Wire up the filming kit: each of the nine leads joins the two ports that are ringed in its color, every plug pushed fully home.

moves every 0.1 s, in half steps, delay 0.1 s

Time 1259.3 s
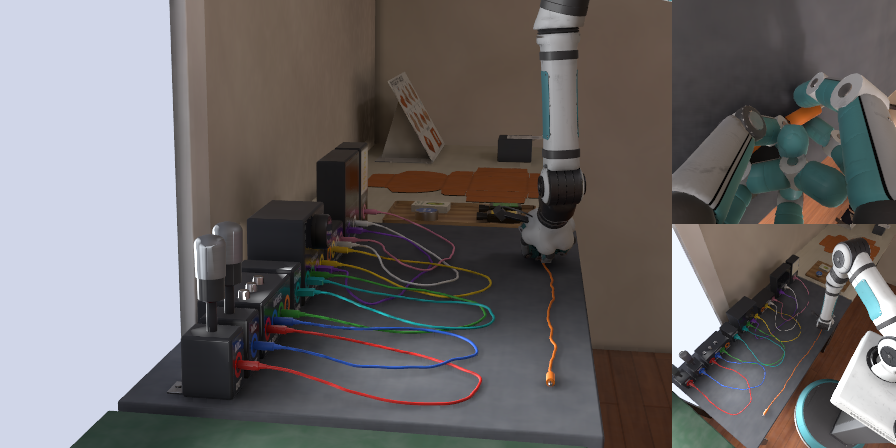C512 R604623761501572570595478521021t500512627i525492646m516522646r513490606l522508582e605476715

hold
Rt500516473
hold
hold
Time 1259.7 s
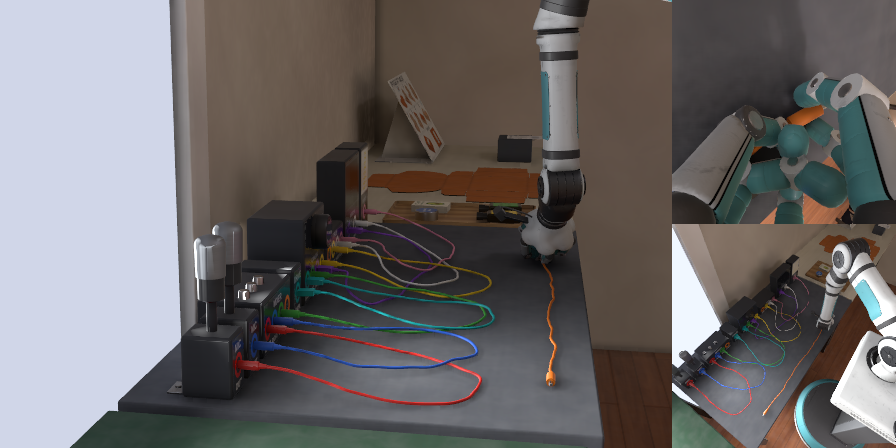C512 R604623761501572570595478521021t500512626i525492646m516522646r514490606l522508582e605476715

R502498500502500500500t500516475
hold
Rt500516475
hold
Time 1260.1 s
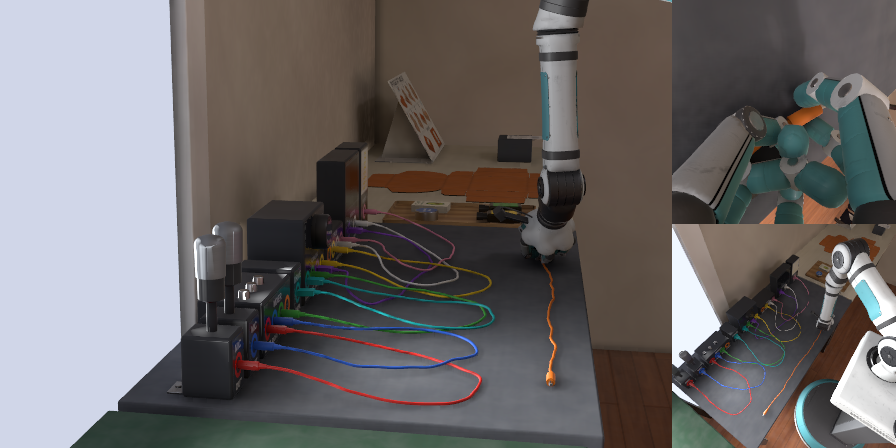C512 R604623761501571570595478521021t500512627i525492646m516522646r514490606l522508582e605476715

Rt500516473
hold
hold
Rt500516475
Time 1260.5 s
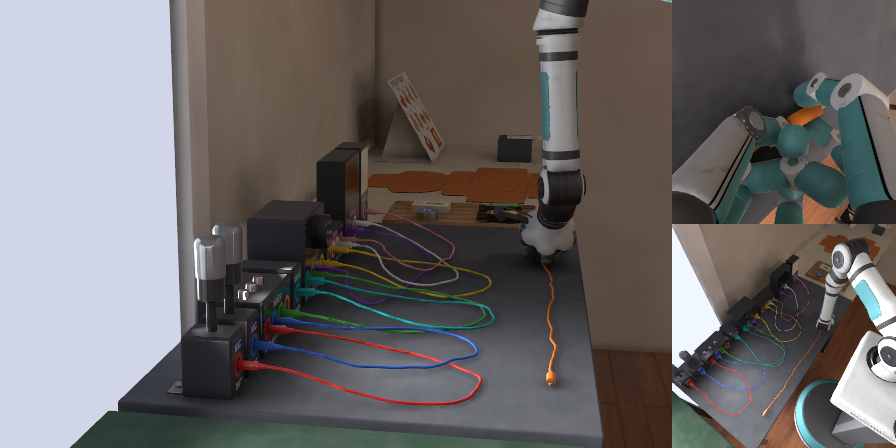C512 R604623761501571570595478521021t500512626i525492646m516522646r514490605l522508582e605476715

Rt500516476i490503501m494491501
Ri490503500
Rt500516475m495493500
Rt500516474i493502498m495492498
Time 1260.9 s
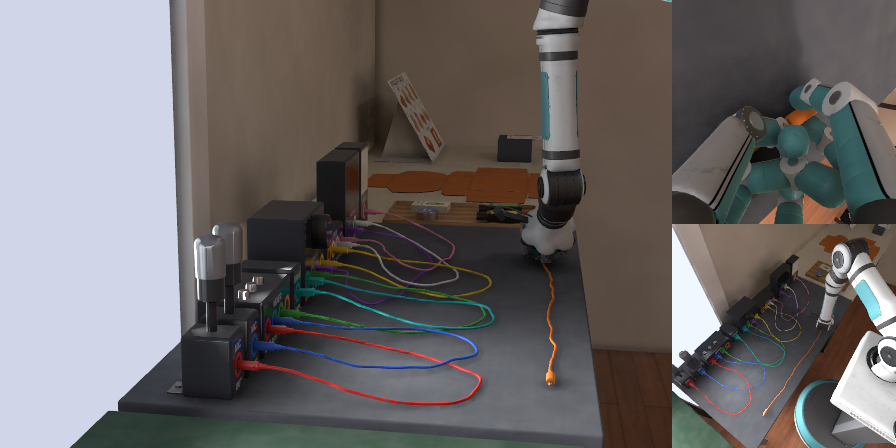C512 R604622761501571570595478521018t500512627i520493648m512518649r514490605l522508582e605476715

Rt500516473i489504496m493489495
Ri486506494m491485492
R502504500t500515476i484507492m490483489
Ri483508491m491482489
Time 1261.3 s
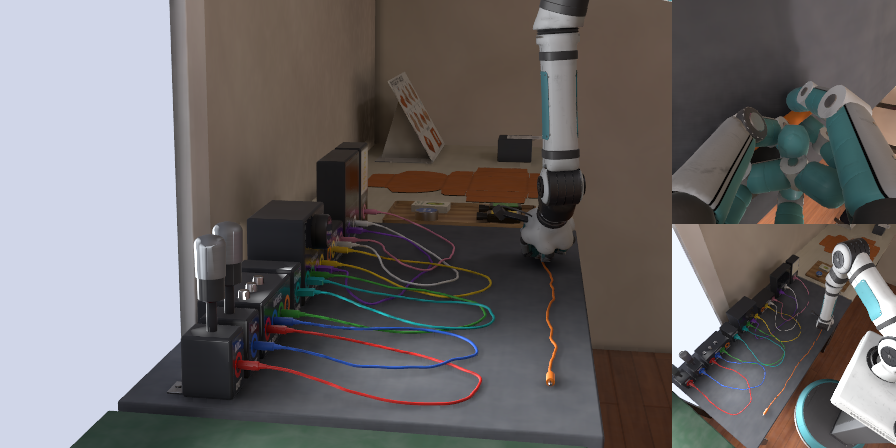C512 R604622761501570571595478521016t500513627i516493648m509516648r514490605l522508582e605476715

Ri483510489m492481488
Rt500515475i484511489m494480488
hold
hold
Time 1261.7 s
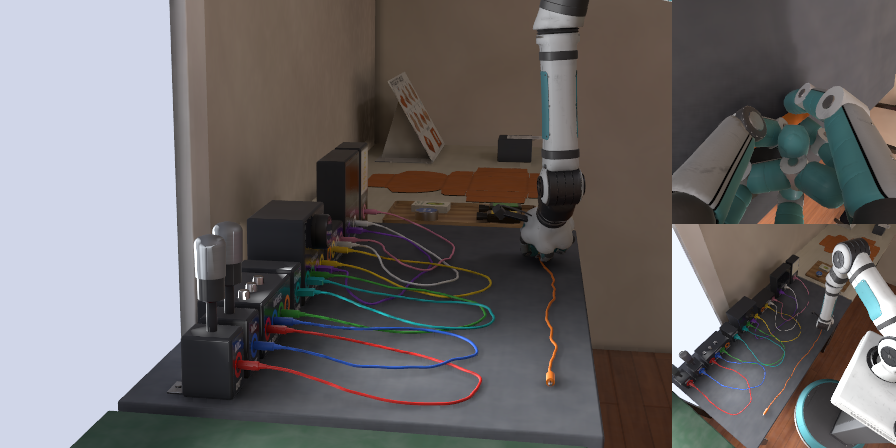C512 R603622761501570571595478521015t500513627i515493647m508514647r514490605l522508582e605476715

R503504495
R503502495
R503498495
R503494495
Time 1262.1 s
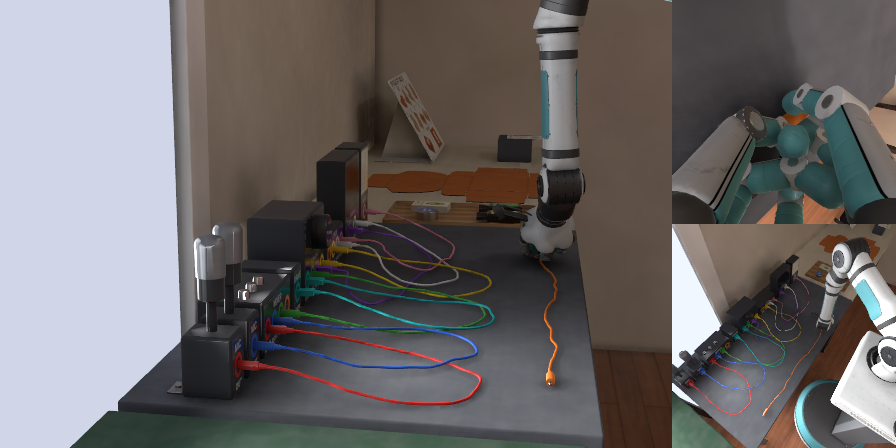C512 R603621761501571571595478521014t500512626i513492646m506513646r514490605l522508582e605476715

R504488497
R504484499
R502486500
hold
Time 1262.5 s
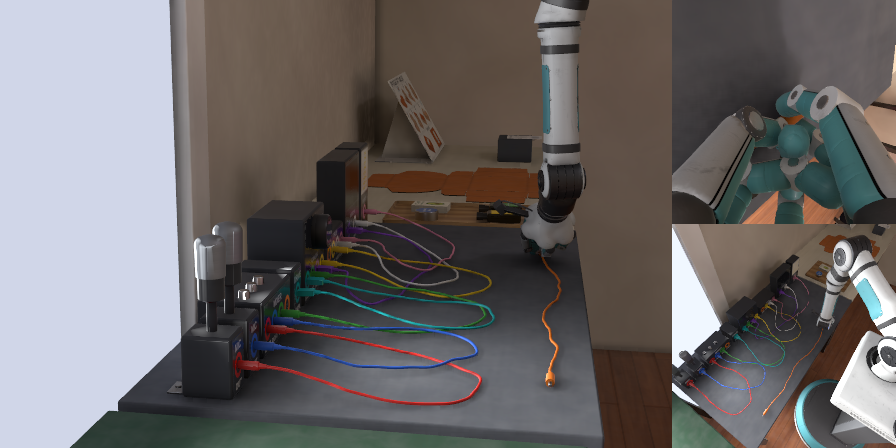C512 R604619761501571570595478521012t500513626i509491645m504512644r514490605l522508581e606473714

hold
R502500500
hold
hold
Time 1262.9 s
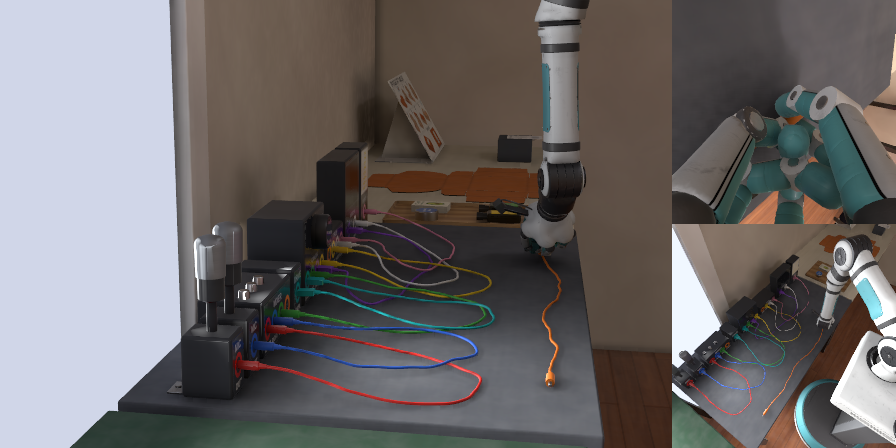C512 R604619761501571570595478521012t500513626i509490645m504512644r514490605l522508581e606473714

R503496504500494500500
R505492507498486500500
R508488513498476500500
R511486516498470500500
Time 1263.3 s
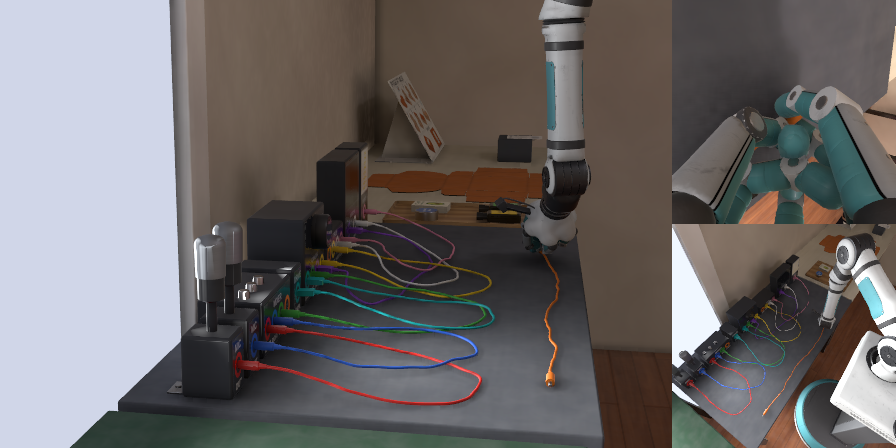C512 R604618762496572570593478528013t500513626i509490644m504512644r514490604l522508581e608472716

R510484519498466500500
R506484519498464500500
R499486516498464500500
R492488514498462500500
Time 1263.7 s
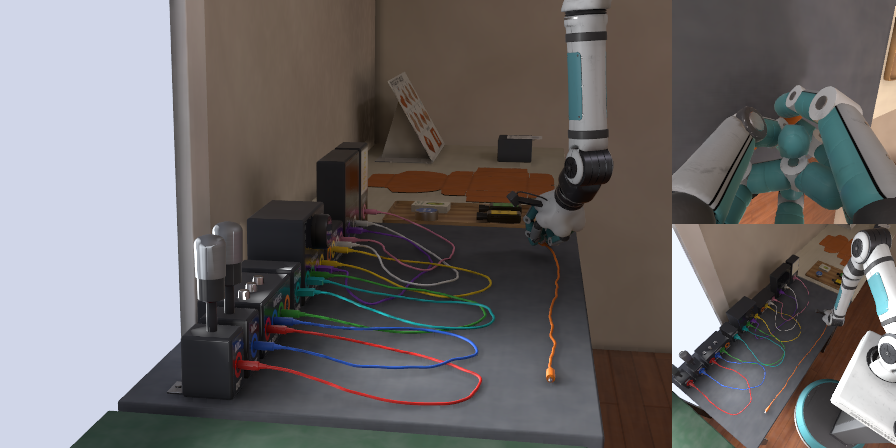C512 R605615766479573565583479551013t500513626i508490644m504512644r514490605l522508581e618468723

R486488513500462500500
R482488512500464502500
R478490510500464502500
R476490511500462500500
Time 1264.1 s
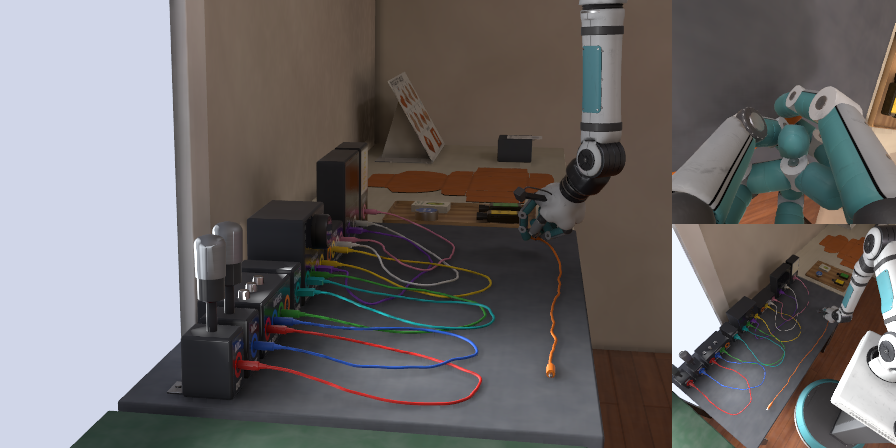C512 R600613769460573555564479574013t500513626i508490644m504512644r514490604l522508581e628466729

R472490511500462500500
R471492509498462500500
R469492508498462500500
R467490508500464500500
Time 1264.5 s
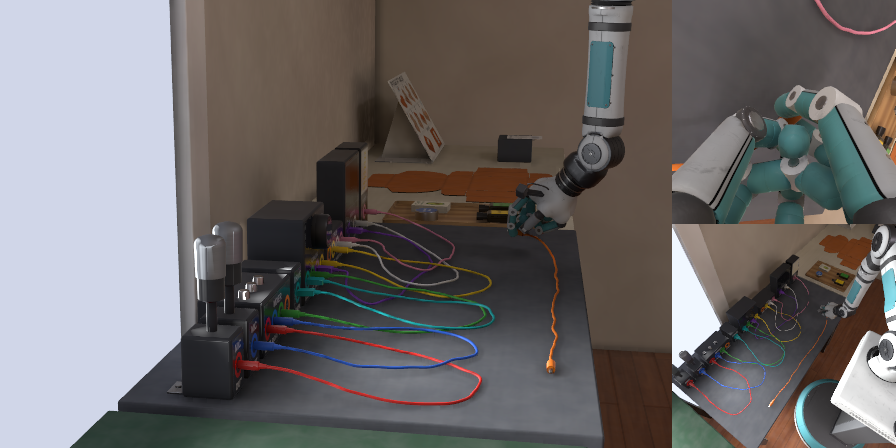C512 R594612771448573543543479588013t500513626i508490644m504512644r514490604l522508581e632465731

R463490507500464500500
R462492505500462500500
R460492502500462502500
R457492498500464502500
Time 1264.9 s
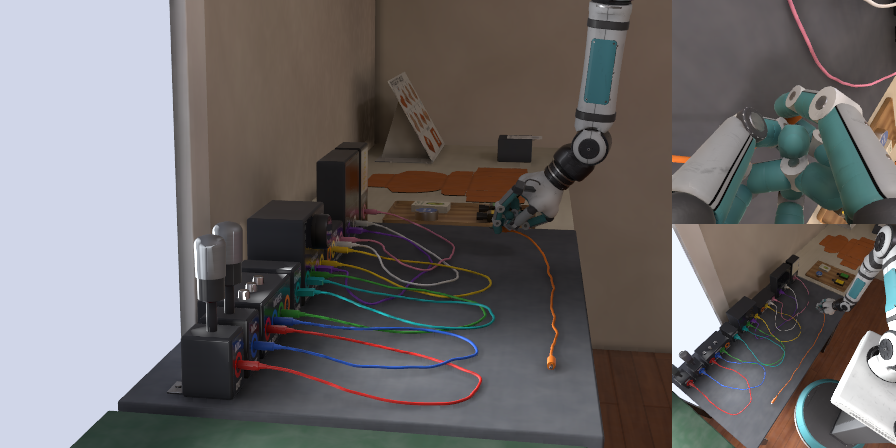C512 R585610772438573528518479596013t500513625i508490644m504512644r514490604l522508581e635465732

R455490496500464500500
R452490493500462500500
R447490490500462500500
R444490484500462498500
